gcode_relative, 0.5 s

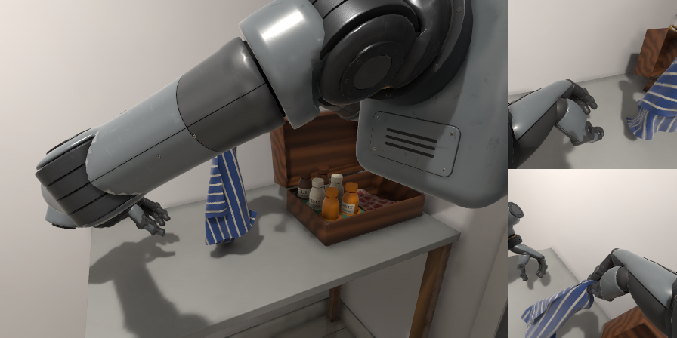R 495 129 350, 17 3 -99, 97 16 17, 0, tips 13 45 123, 24 50 125, 6 52 127, -13 48 120. L 568 286 98, -31 -64 -70, -90 43 0, 36, tips 16 -20 123, 26 -73 124, 6 -73 124, -15 -73 121. Camera -134 461 537, 77 -50 -40, -56 -83 -3

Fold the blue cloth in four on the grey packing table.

T2 G91 G1 X0.0 Y0.0 Z0.0 A0.0 B0.0 C0.0 S36.6
